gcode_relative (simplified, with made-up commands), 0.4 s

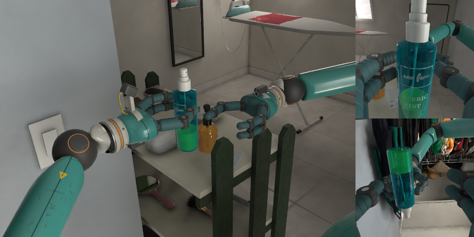R 428 -69 202, 0 100 -1, -100 0 1, 80, tips 0 -49 145, 12 48 147, -12 48 147. L 457 27 265, 1 -100 0, -100 -1 -1, 42, tips 0 31 145, 12 -28 147, -12 -28 147. Camera -48 433 572, 70 -55 -46, -64 -77 -6

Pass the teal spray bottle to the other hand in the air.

T1 G91 G1 X3.1 Y20.9 Z-0.6 A0.0 B0.0 C0.0 S80.7
T2 G91 G1 X-21.4 Y10.8 Z4.4 A0.0 B0.0 C0.0 S27.5
